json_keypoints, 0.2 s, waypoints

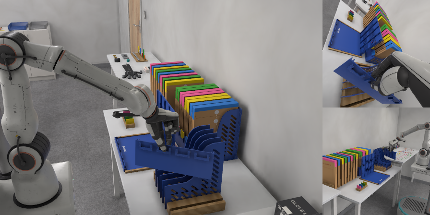R 551 4 299, 22 -13 -97, 59 81 2, 0, tips 21 57 176, 34 75 178, 8 77 178, -15 61 79, -31 60 72. Base. Camera 229 -1006 958, 27 87 -42, 96 -29 0
{"arm": {"points": [525.0, 20.1, 414.9, 545.1, -3.8, 298.6, 556.8, 12.4, 299.0], "thumb": [20.9, 56.6, 176.5], "index": [33.7, 75.1, 178.3], "middle": [8.4, 77.4, 177.8], "ring": [-14.7, 61.2, 79.5], "little": [-31.3, 59.8, 72.3]}, "base": [0.0, 0.0, 0.000]}

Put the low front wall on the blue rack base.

{"arm": {"points": [516.5, 66.7, 431.3, 534.3, 41.4, 314.9, 548.2, 56.3, 315.6], "thumb": [23.5, 78.4, 168.7], "index": [30.9, 63.7, 174.0], "middle": [7.8, 67.3, 172.7], "ring": [-15.0, 61.7, 79.1], "little": [-30.6, 59.7, 72.4]}, "base": [0.0, -0.1, 0.000]}
